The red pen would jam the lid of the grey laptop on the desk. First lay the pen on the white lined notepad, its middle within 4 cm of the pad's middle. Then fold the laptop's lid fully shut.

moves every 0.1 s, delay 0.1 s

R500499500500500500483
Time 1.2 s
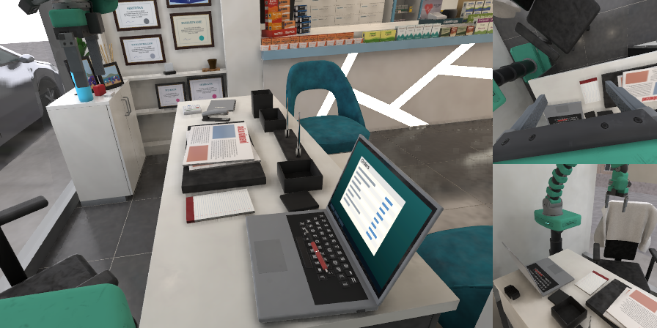C528 R419529412501600499484501599110e428446356

R506503498500498500500
R515507495500494500465
R528513491500489500500
R538518489500486500483
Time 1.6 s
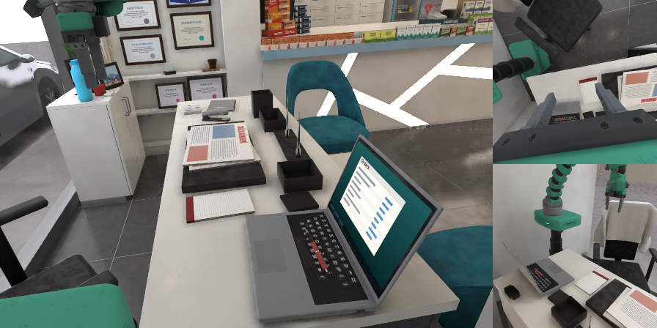C528 R425533411501600499476501597075e432446355

R544521488500485500500
R545522486500484500482
R545522487501484499500
R545523485500484499500
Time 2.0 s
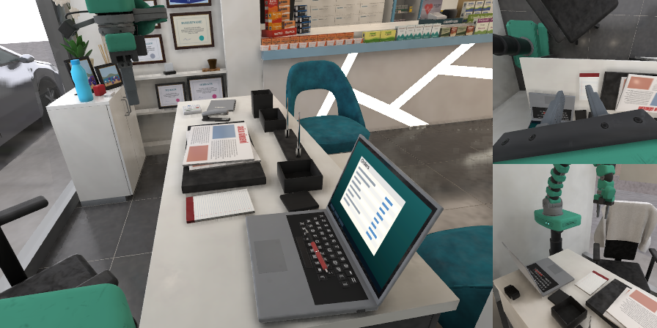C528 R445543406500600500455501589040e445447354

R545523487500484499500
R545525486500484500500
R545525487500485500500
R545525487500485499500
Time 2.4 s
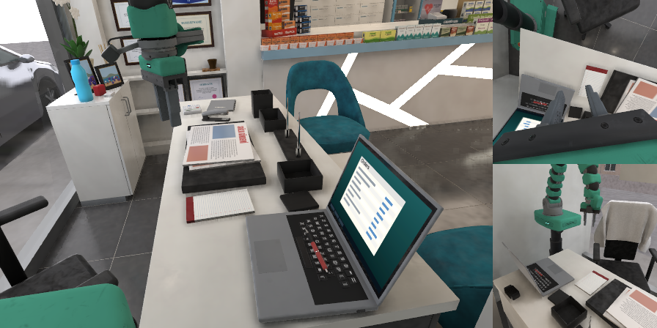C528 R464553401500600500435500576040e460451353

R544525487500484499500e539515496
R543525487501484499500
R544526487501484499500
R544527488500485499500
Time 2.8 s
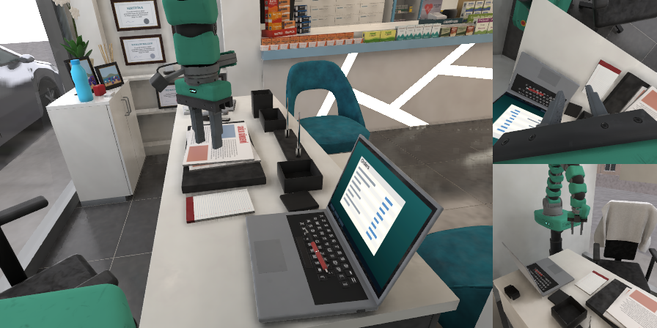C528 R483565396500600500419500559040e477458352

R544527489500485500500
R543528488500485500500
R542529487501485499500
R542530488501484499500
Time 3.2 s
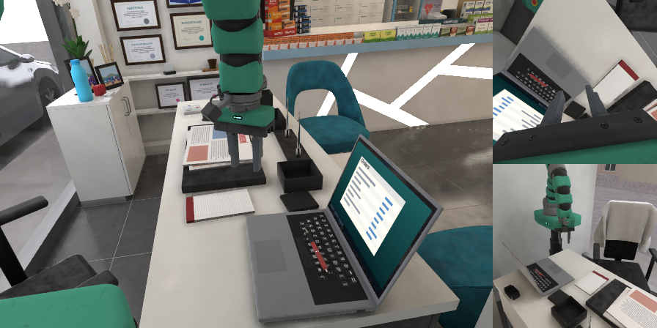C528 R502578392500600499408500539040e493468352

R541530489501484499500
R541531489500485499500
R539534489500485499500
R537536489501484499500
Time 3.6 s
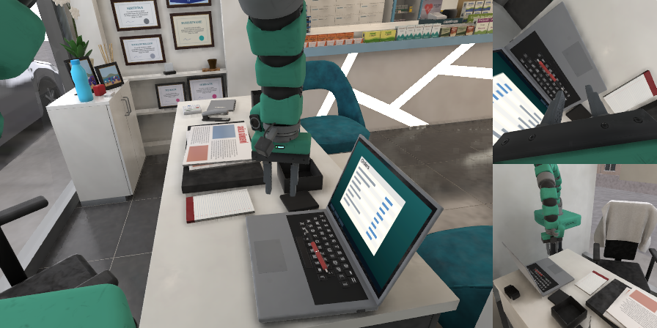C528 R519592388499600500401499517040e507480351

R532538490501484499500
R528540491500485499500
R522535494500486498500
R512528497501488498500
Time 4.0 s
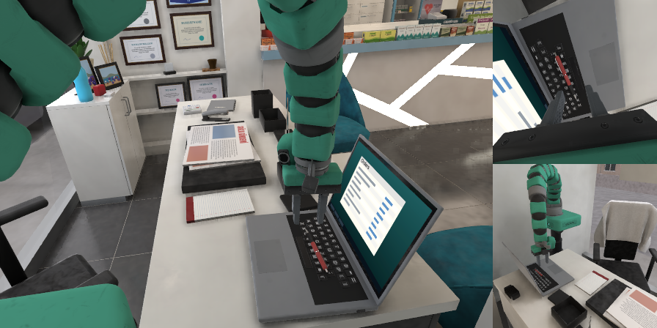C528 R531608384499600499400499494040e516494351

R504517500501492498500
hold
hold
hold
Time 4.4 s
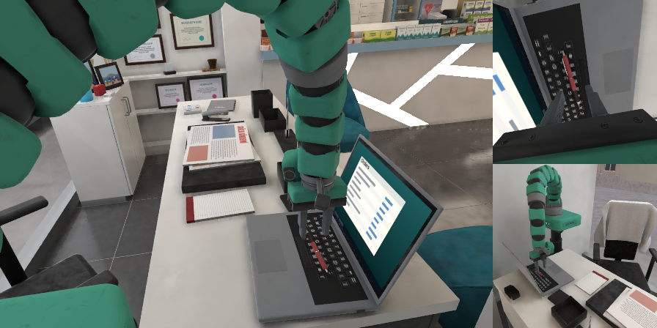C528 R532613384500600500401500487040e517498352

hold
hold
R499498500
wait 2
R500500500
R502507500
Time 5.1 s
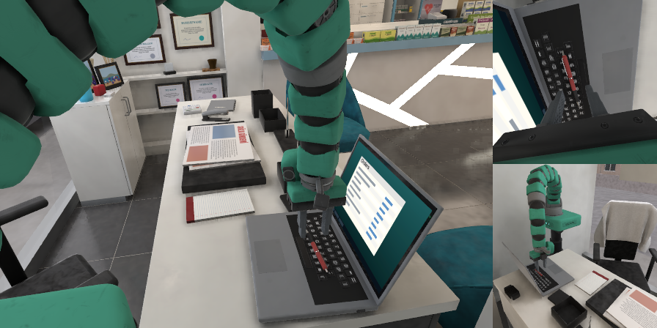C528 R532613384500600500401500487040e517498352

R504515499
R503519498500499500500
R502519499
R501515500500499500500
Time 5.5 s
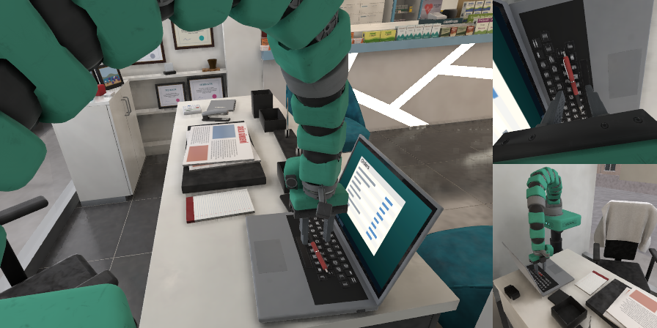C528 R533619384500600500401500486040e518504354

R500511500
R500505500
hold
hold
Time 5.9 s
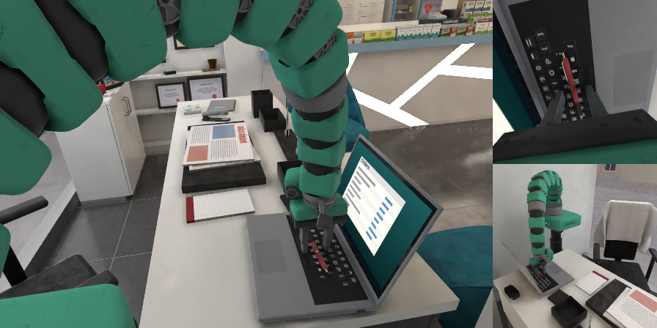C528 R533624384500600500401499486040e518507355

R500499499500500500460
hold
hold
hold
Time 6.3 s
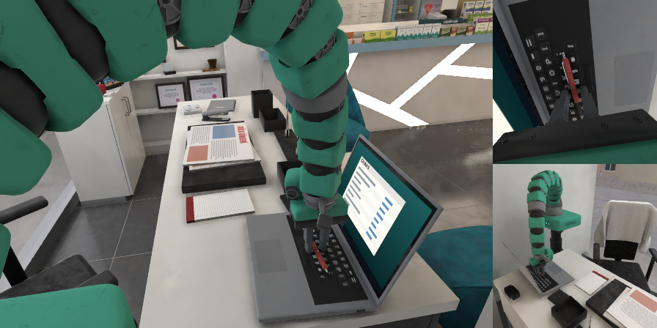C528 R534624384500600500401499486009e518507355

hold
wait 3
R499491501
R497483503
R491477508500504500500
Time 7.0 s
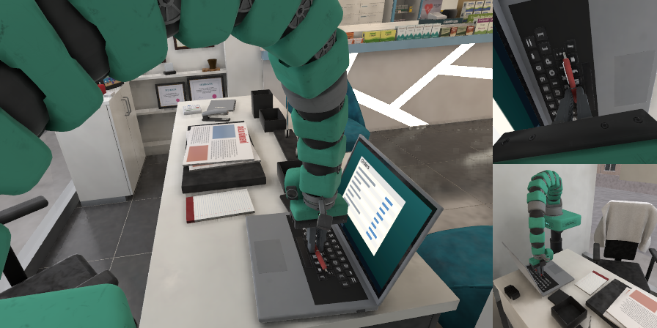C528 R533622384500600500401500486009e517504355

R485475515500510500500e486483503
R479475521500515500500
R474479523500518500500
R472485525499520501500
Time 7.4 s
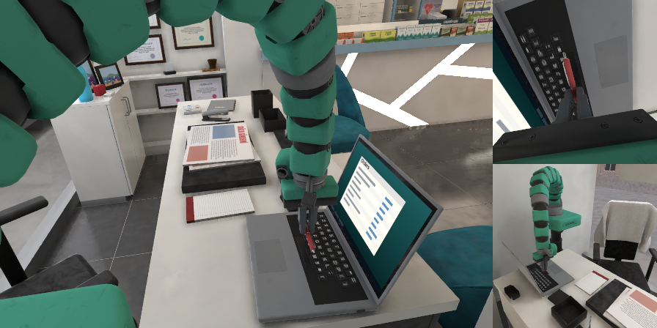C528 R527612391500600500400500502009e510497358

R471487527500520501500
R472490529500520500500
R472492527500520500500
R470495528500520500500
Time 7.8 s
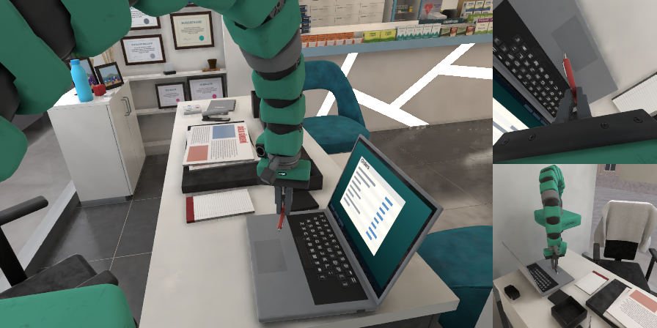C528 R514607402500600500405500532009e499495367

R470496527500519500500
R470498527500519500500
R471499528501520500500
R471500530501520500500
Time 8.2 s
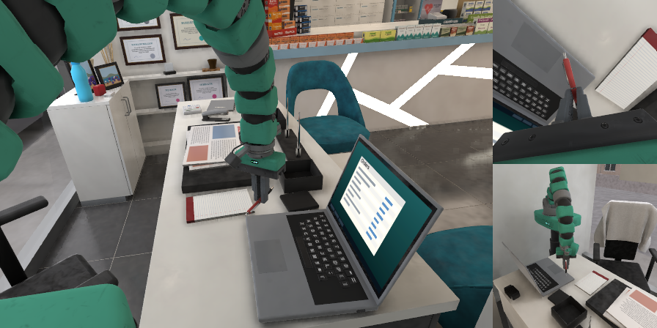C528 R501607413500600499418500557009e488496375

R471501529501520500500
R470504527500520499500
R472506527500520499500
R472508528501520500500
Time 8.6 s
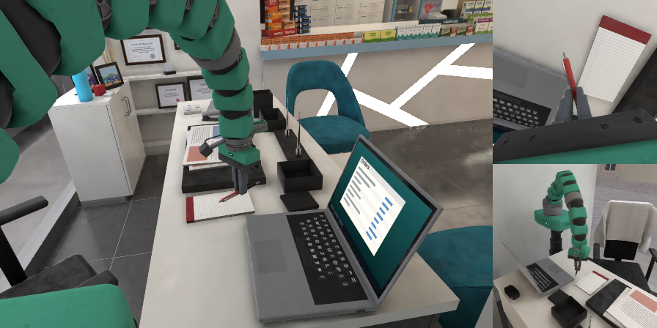C528 R488608425500600499439501579009e475501384

R473510527501520500500e472521515
R476513523501519499500e472524515
R480517518501519499500
R489515512501517499500
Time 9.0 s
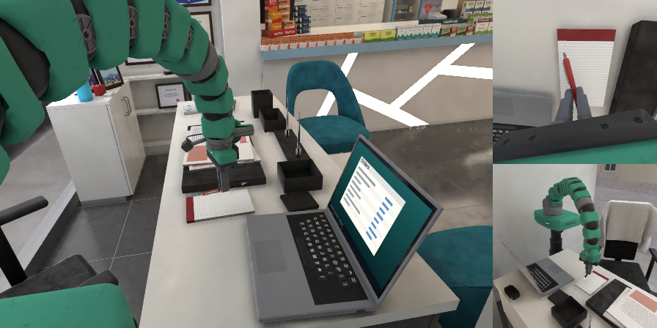C528 R476613435500600499464501593009e464511390

R495514506501513500500
R499506503501507500500
R500501501
hold
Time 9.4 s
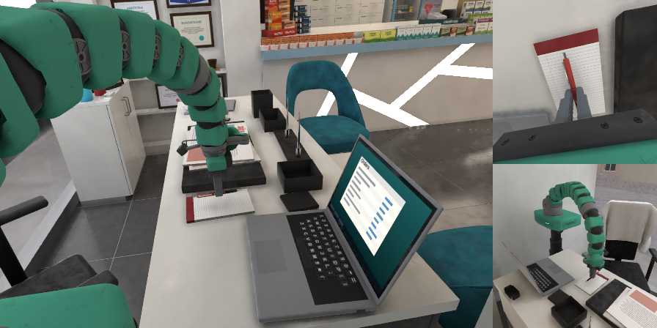C528 R474618437499600500479500598009e462515391

hold
R500508500
R500517500
R501519500500500499500
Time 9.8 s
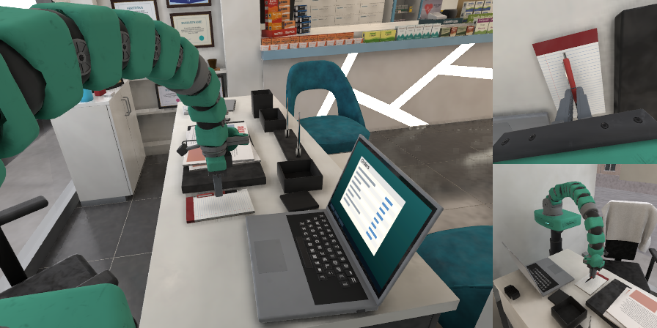C528 R474620437499600500479500598009e462518392

R501514499500500499531
hold
R500501500
hold
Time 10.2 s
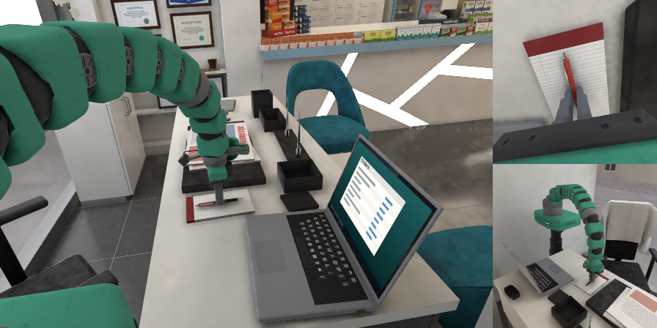C528 R474626437500600500479501598009e462521392

hold
hold
hold
hold
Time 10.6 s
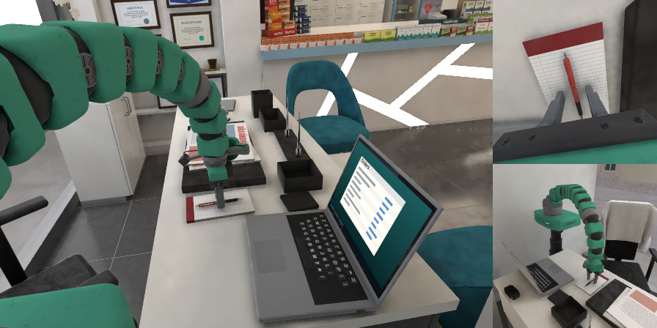C528 R474626437500600500479500598040e462521392

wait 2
R501487499
R503475497
R510462494
R517456491500501500500
R525453487
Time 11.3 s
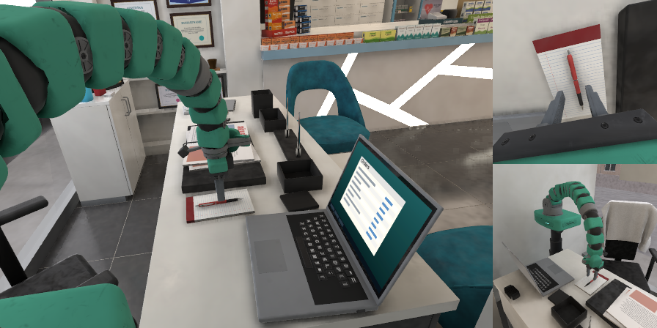C528 R477614436501600500479500598040e466508388

R530457484499501501487
R535459483499502501500
R537463481499502500474
R539465479e526477480
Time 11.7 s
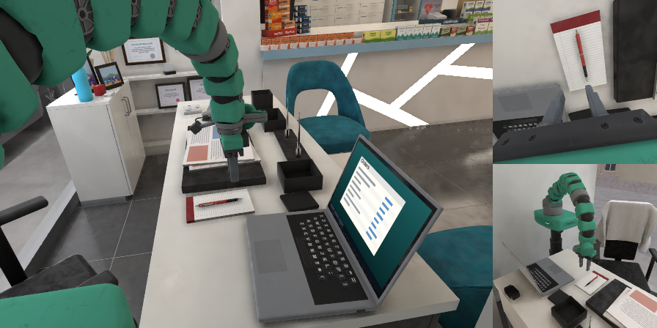C528 R490597430500600501482499598040e478494381

R541468478499501500460e526481478
R541472477
R544472477499502500500
R545473477
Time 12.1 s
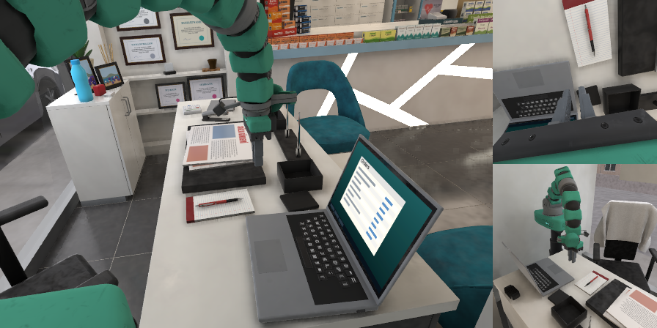C528 R508584421500600501483499599000e490486371

R545476476499501500500
R546478476499501499500
R546480476499502499500
R546482475
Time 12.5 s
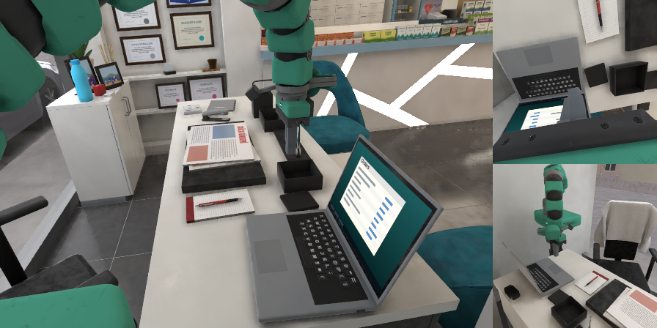C528 R527574412500600501486499599000e501481364

R547484474499501500500e523501486
R548486475500502500500e522506488
R548489474
R549491474499501499500
